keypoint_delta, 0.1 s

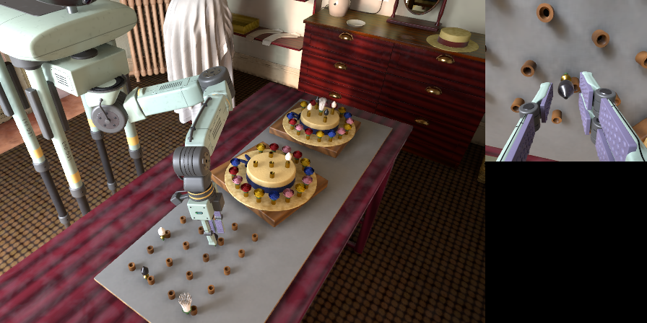R -70 763 636, 17 99 -3, 20 0 98, 31. Base. Camera 1639, 1 63 78, 100 -1 0

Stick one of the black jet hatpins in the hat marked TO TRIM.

R500508500 B500500500
